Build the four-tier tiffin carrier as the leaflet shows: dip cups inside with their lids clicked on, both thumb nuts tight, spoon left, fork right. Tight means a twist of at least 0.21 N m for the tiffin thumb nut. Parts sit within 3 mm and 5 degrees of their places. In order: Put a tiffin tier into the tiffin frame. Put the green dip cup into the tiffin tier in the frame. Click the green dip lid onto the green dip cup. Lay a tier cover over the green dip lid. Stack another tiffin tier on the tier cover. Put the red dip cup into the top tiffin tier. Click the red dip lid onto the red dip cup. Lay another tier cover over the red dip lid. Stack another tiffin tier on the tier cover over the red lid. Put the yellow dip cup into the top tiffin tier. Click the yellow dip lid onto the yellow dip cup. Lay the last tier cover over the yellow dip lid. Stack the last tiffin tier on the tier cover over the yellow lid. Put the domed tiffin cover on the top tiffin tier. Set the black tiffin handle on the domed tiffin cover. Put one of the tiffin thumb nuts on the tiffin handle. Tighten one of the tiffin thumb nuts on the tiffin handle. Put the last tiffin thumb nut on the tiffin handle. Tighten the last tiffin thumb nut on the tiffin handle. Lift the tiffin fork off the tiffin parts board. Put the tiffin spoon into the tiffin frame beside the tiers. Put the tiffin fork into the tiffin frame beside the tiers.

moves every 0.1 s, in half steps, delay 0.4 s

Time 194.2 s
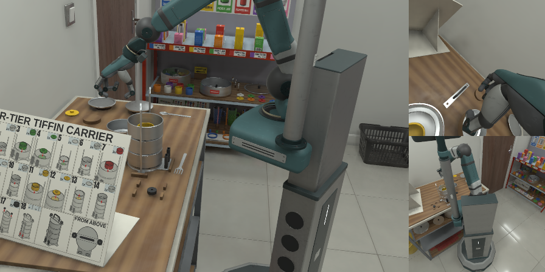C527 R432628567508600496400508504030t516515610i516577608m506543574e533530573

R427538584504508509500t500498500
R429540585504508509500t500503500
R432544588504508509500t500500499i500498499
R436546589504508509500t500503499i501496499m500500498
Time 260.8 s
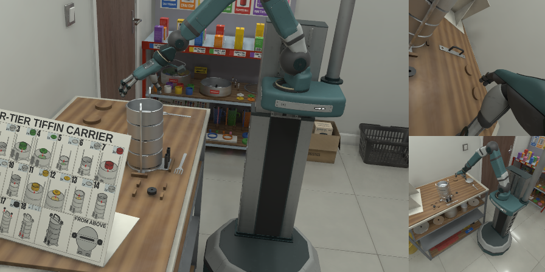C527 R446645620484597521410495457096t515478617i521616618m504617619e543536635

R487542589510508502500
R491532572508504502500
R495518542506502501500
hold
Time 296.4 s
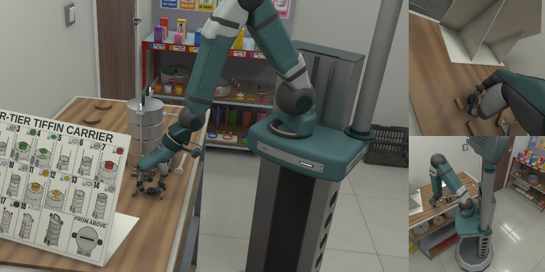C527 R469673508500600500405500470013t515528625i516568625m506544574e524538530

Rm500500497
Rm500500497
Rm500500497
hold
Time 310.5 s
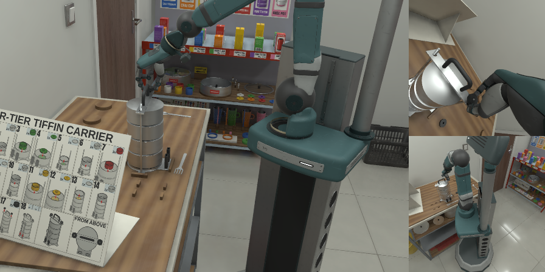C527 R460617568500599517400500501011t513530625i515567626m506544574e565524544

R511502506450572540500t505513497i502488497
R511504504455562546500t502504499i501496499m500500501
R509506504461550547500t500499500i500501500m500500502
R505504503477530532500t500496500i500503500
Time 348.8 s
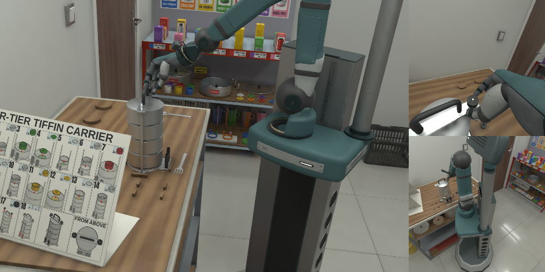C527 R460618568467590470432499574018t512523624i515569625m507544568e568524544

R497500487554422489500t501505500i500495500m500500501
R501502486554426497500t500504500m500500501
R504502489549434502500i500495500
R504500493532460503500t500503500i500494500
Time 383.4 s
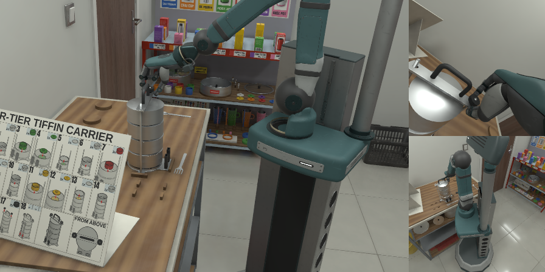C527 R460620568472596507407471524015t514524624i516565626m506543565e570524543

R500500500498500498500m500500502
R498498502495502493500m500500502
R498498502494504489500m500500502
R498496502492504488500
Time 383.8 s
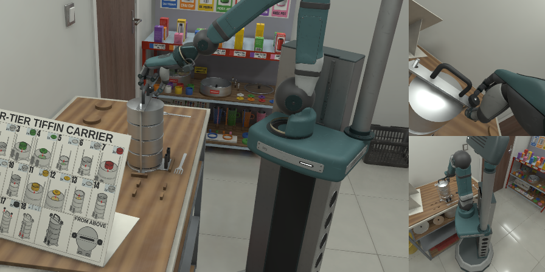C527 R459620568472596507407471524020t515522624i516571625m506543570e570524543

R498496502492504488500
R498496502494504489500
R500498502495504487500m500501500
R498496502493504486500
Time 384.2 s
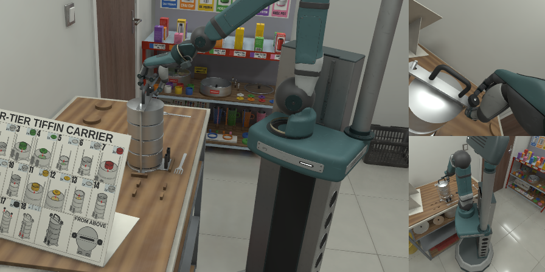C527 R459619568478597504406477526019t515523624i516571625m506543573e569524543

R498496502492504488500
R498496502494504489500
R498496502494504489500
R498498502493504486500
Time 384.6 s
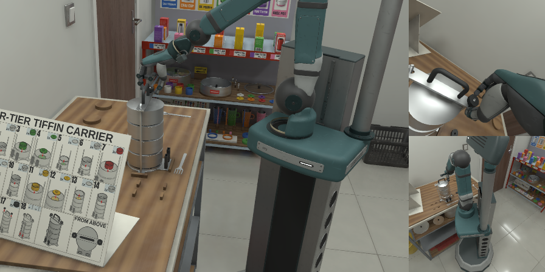C527 R460619568486599500405487530019t515523624i516571625m506543574e568524544

hold
R500498500497502495500
hold
R500498500500500500500
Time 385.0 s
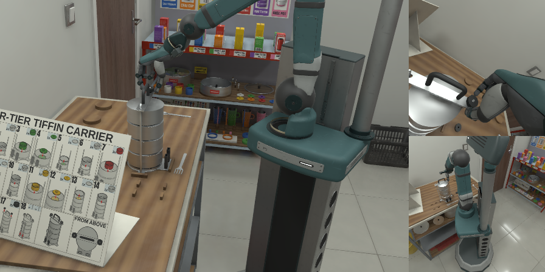C527 R459618568496600495406498533020t515523624i516571625m506544574e565524545

hold
hold
hold
hold
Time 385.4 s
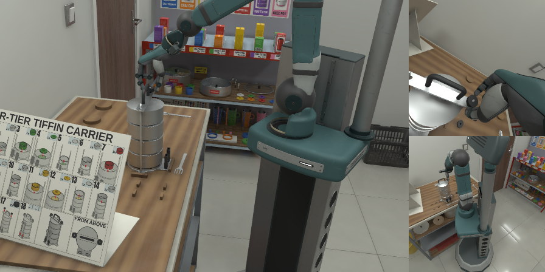C527 R459618568498600494406501534020t515523624i516571625m506544574e564524545

Rt500504500i500495500
hold
Rt500504500i500495500
Rt500499500i500495500
Ri500495500
Rt500501500i500499500
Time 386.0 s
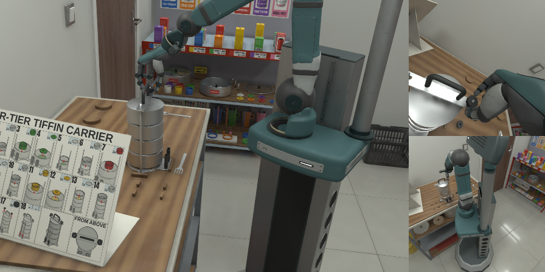C527 R459618568498600494406500534019t515523624i516570626m506544574e564524545

Rt500507499i500495498
Rt501510498i501493497m500500497
R502502502493510503500
R501502504482530508500i501492498m500500497
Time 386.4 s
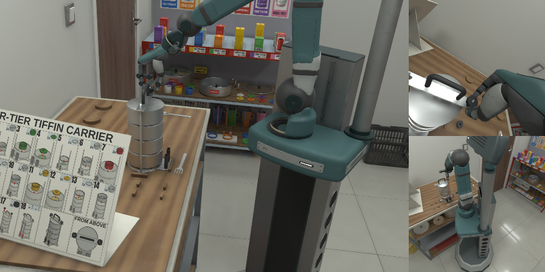C527 R459618568498600494406500534015t515524624i516565626m506544574e564524545

R503502505472544516500m500500497
R507504506467552522500m500500497
R507504506464552527500t504509498m500500497
R509506504465550531500t505511498i501491498m500500497
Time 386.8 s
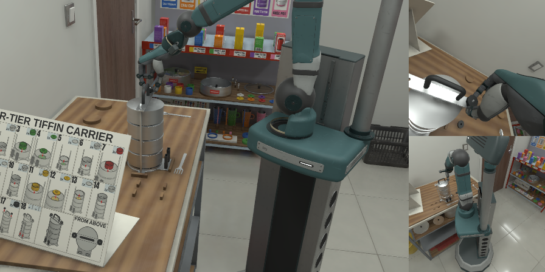C527 R459618568496600491408500539013t515526624i516563625m506544571e564524545

R509506504468546534500t504512498i501489497m500500497
R509506504470540536500t505510498i501491497m500500497
R507506504477528530500t505511498i501489497m500500497
R505504503488514516500t507512497i502487496m500500497
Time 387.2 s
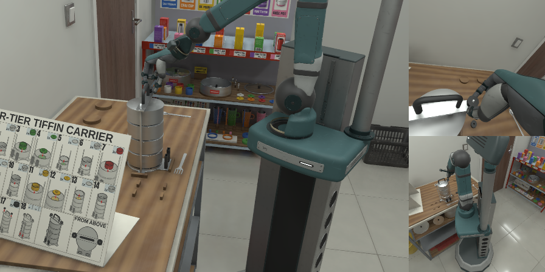C527 R460618568474592472428500569012t513526624i516563625m506544568e567524544

Rt507514497i502485495m500501498
Rt508515496i502483494
hold
Ri502484494
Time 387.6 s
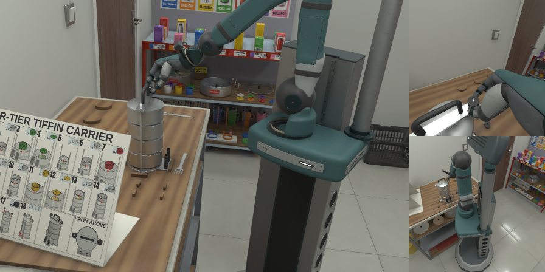C527 R460618568447577466446500584011t511528623i516564625m507544564e571524543

Ri502484495
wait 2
Rt505507499i501492498
Rt500499500i500499500
Rt500498500i500502500
Rt500496500i500504500
Rt500497500
hold
R500500502t502500500i500503499m500499503
Rt503499501i500502500m500499506
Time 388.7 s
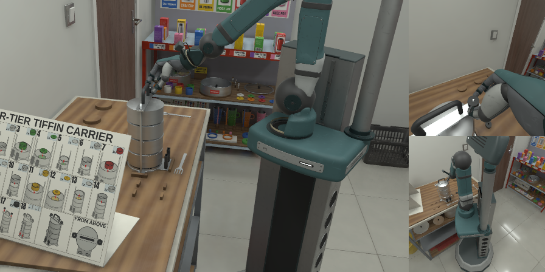C527 R460618568446577466447500585014t511526623i515566626m507545563e571524543

Rt503499501
Rt502499501m500500506
Rm500500506
Rt501500500
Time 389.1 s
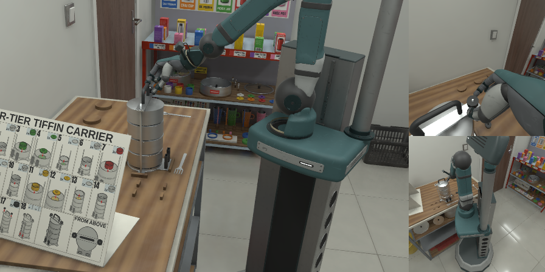C527 R460619568446577466447500585017t512524623i515569625m507544564e571524543

hold
hold
R496498499514482481500t501498500i500502500
R493496496531462462500
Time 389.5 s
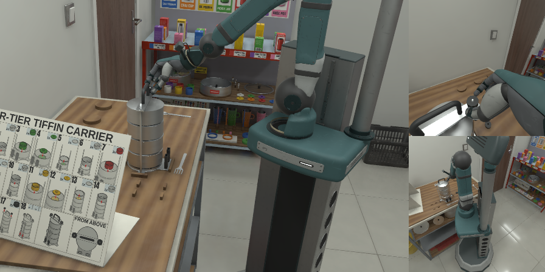C527 R460619569446577466447500585019t514523624i515570626m507544573e571524543

R491494496540446455500
R491494496544438458500t500499500
R491494494544436466500
R491496492538440473500
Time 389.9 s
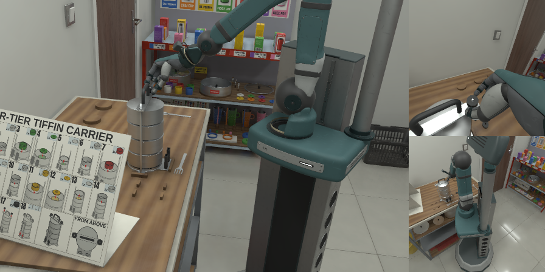C527 R460619568461587469437499577021t515522624i515572626m507544574e570524543

R495498493524462485500
R498500498509484496500
hold
R500500498500500500500
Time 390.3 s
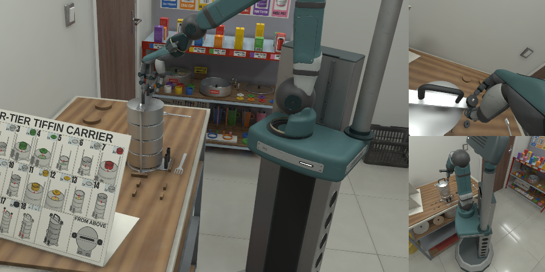C527 R460618568494599488410500543022t515521624i515572626m507544574e565524545

hold
hold
R500502500505496507500
R502502498510492512500
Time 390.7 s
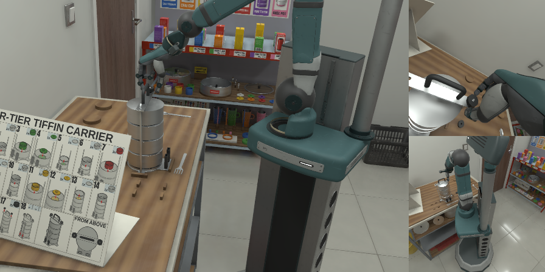C527 R460618568497600492407500537022t515521624i515572626m507544574e564524545

R502502498511490515500
R502504498512490513500
R502506498512490513500
R503504497511492515500
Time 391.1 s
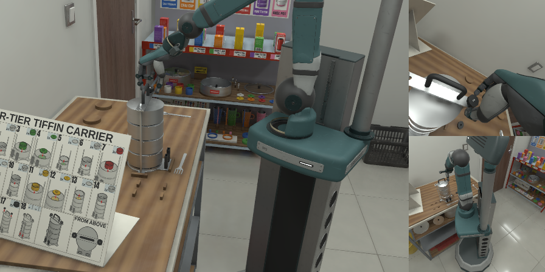C527 R460618568495600494406497535022t515521624i515572626m507544574e565524545

R503504497511492515500
R503504497514492513500
R500504498514490513500
R500504498512492513500
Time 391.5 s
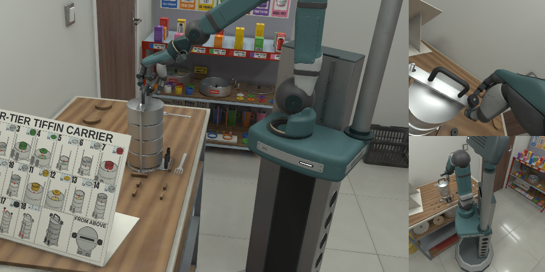C527 R460619568484599503405484527022t515521624i515572626m507544574e568524544

R502502498507496508500
hold
hold
R500502500500500500500t500505500i500494500
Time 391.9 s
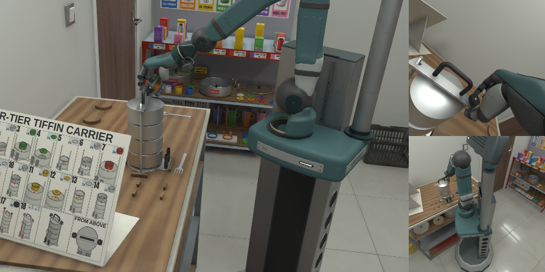C527 R460620568475596509406474520022t515521624i515572626m507544574e569524543

hold
R500500500t500505500i500494500
Rt500504500i500493500
Rt500499500i500493500
Rt501507498i501491497
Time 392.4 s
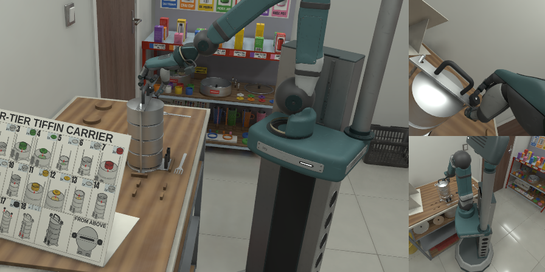C527 R460620568473596511406471518018t515523624i515570626m507544574e570524543

Rt502519494i503482493m500500497
Rt503531489i505472487
Rt503533487i505469486m500500497
Ri505469485m500500497
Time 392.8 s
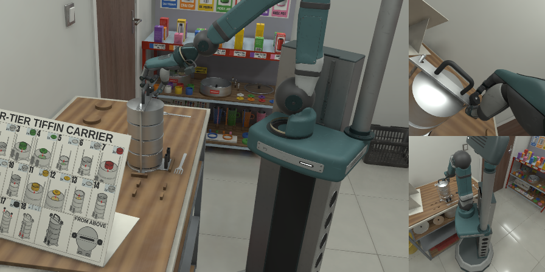C527 R460620568473596511406471518015t515525625i515565627m507544574e570524543

Rm500500497
Rt505531488m500500497
Rm500500497
Rm500500497
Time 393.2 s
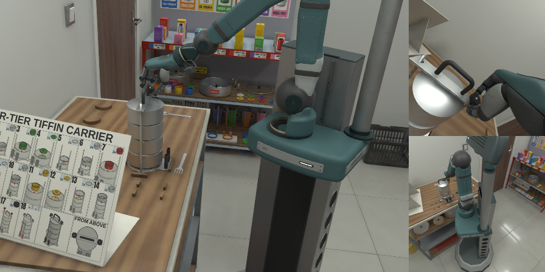C527 R460620568473596511406472518011t514528624i516564625m507544571e570524543

Rm500500497
Rm500500497
hold
Rm500501498
hold
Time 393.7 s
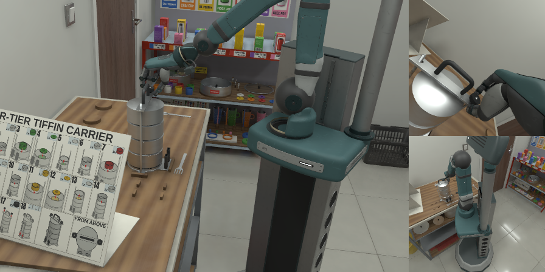C527 R460620568473596511406472518011t515528624i517564625m507544565e570524543

hold
Rt505531487
hold
hold
Rt505531488
hold
hold
hold
Rt506531487
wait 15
Rt506531488
hold
hold
hold
hold
hold
hold
hold
hold
hold
Rt503517495i501483494
Rt500499500i500499500
Rt500498500i500502500
Rt500496500i501504500
Rt500496500i500505500m500499503
Ri500505500m500499506
Rt500498500i499503500
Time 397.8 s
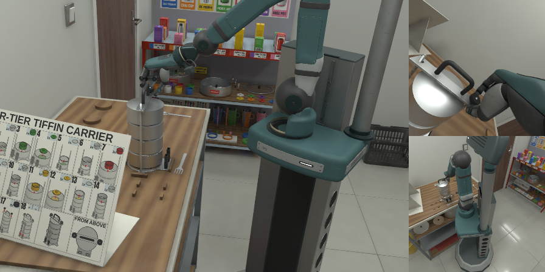C527 R460620568473596511406472518014t515526624i516565626m507545563e570524543

Rt500500501m500500506
R500500500498502498500m499500506
R498498502493504492500t500501500
R498496502490506488500
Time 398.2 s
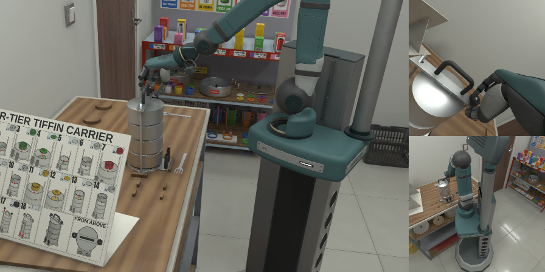C527 R460620568473596511406471518020t515522624i516571626m507544568e570524543

R498494502489506485500m500500502
R498494502489508485500
R498496502489508485500
R497496503489508485500
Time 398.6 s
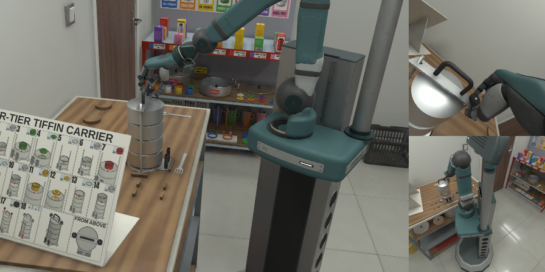C527 R460620568478597508405476521020t515523624i515571626m506544573e569524543

R497496503489508485500
R498496502491508486500
R498496502491508486500
R498496502492506488500
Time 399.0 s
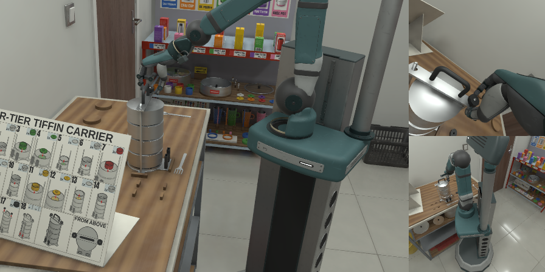C527 R460619568488599501405488528019t515523624i515571626m506544574e567524544

hold
hold
R502500500
hold
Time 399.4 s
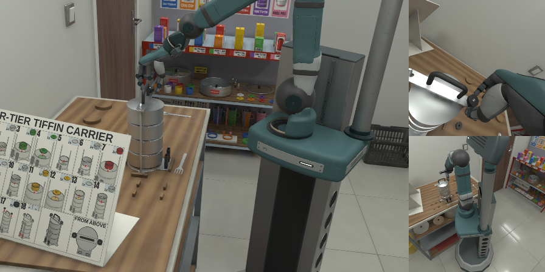C527 R460618568498600494406500533019t515523624i515571626m506544574e564524545

hold
hold
hold
R500502502484526509500i500499500
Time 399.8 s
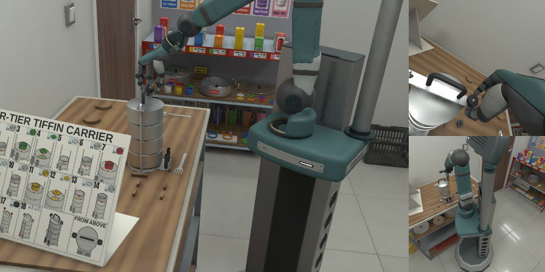C527 R460618568498600494406500534019t515523624i515571626m506544574e564524545

R501502506468550518500
R507502508460562526500
R509502506458562532500
R511504504459556538500
R509506504465548538500t500504500i499495500
R507504504478528526500
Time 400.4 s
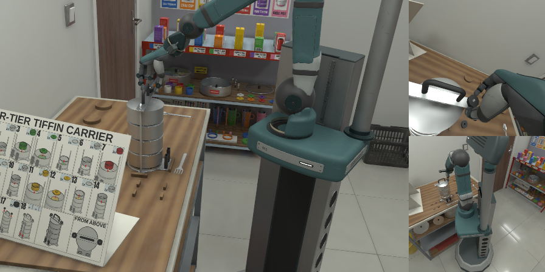C527 R459618568491598484413500549019t515523624i516571626m506544574e565524545

Rt500504500i500494500
Rt500499500i500494500
R500500502500500500500i501494500
Rt500501500i500498500
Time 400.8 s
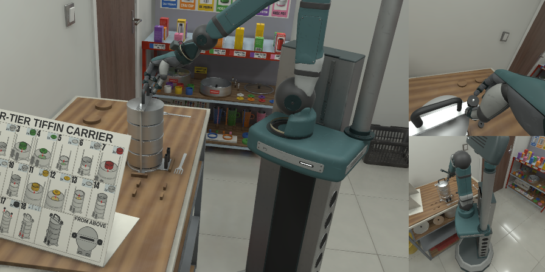C527 R460618568458585468439500579018t515523624i515570626m506544574e570524543

Rt501514497i502488496m500500498
Rt503526492i504478491m500500497
R500500500500498498500t503532488i505471486
R496498499509488488500m500500497
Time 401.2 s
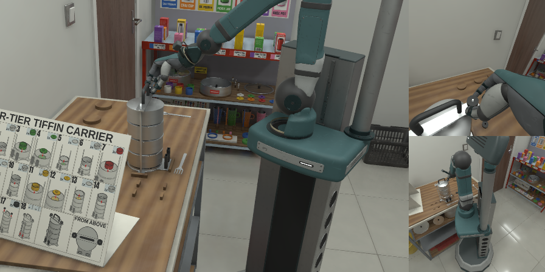C527 R460618568452581467443500582014t515524624i515564626m506544574e571524543

R494496499519476478500t503531488i504471486m500500497
R492496498524468472500m500500497
R492496498526464473500t503531488m500500497
R493496496528460475500
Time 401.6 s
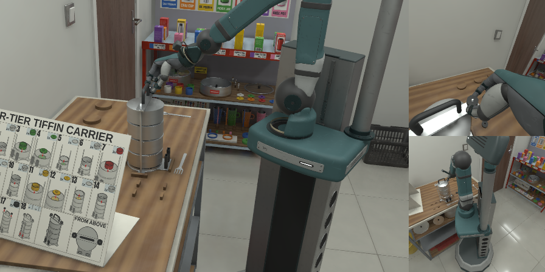C527 R460619568454582467442500582010t515528624i517562625m506544572e571524543

R493496494530456476500i505473488m500500497
R493496492531452480500
R493498492530452482500t497532488m500500497
R496498491530452486500
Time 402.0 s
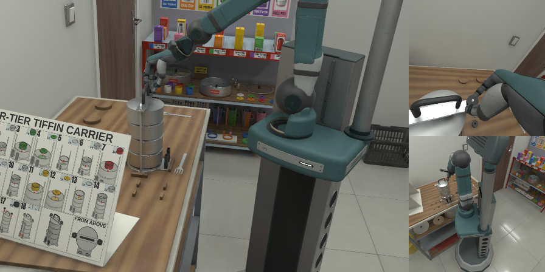C527 R460618569480595476422500563011t519527624i516561625m506544568e567524544

R496498489531452490500t493530488i505472487m500500497
R498500489530454492500
R498500489526460493500t497523492i504478491m500501499
R500500492515476497500t499508498i501492498m500500501
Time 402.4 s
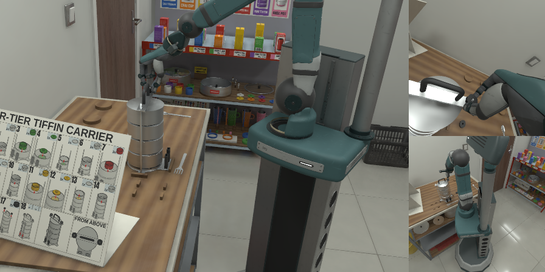C527 R459618569497600492407500538010t523528624i515561625m506544565e564524545

R501500496506490499500t502499500i499501500
Rt501497500i500503500
Rt501495500i500504500
Rt496494500i500506500m500501503
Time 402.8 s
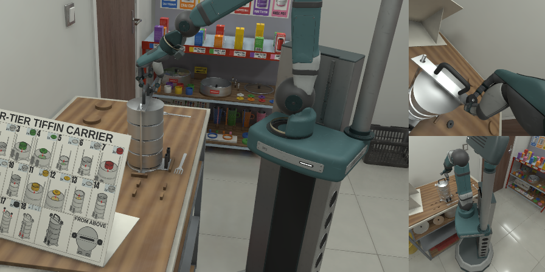C527 R459618568501599511400500509010t521528624i516562625m506545563e563524545

Rt495497500m500499504
Rt494499500m500500503
R500500500496504501500t496501500i500501500m500499507
R499500504479530504500m500500506
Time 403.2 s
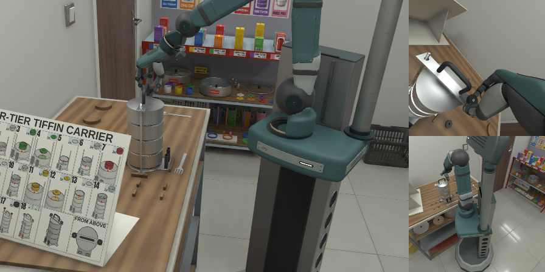C527 R459618568501599513400500507017t522524624i515567626m506544565e564524545

R500500508463554509500m500500502
R501500506470544506500m500500502
R502500502t499500500m500500502
hold
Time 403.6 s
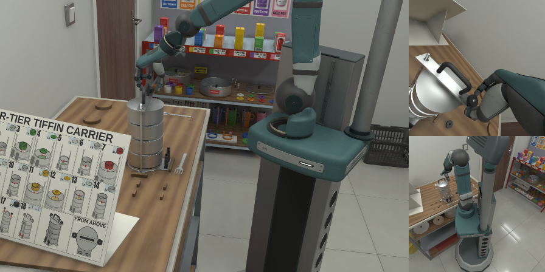C527 R459618568501599510401500510019t516523624i515571626m506543570e564524545

hold
hold
R502502500504498509500t500498500i500502500
R502502498507496516500
